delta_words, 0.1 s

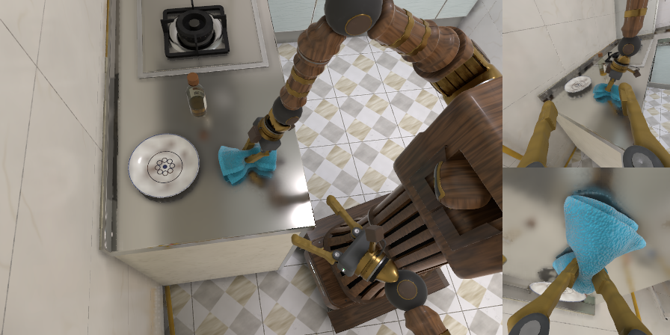R 20 916 454, -41 90 -13, 29 0 -96, 13. L 153 730 210, -71 19 67, 69 0 73, 100. Camera 964, 3 91 41, 100 -3 0

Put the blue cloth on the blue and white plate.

R left 32 up 46 near 3 cw 3 tipleft 1 close 6 L right 0
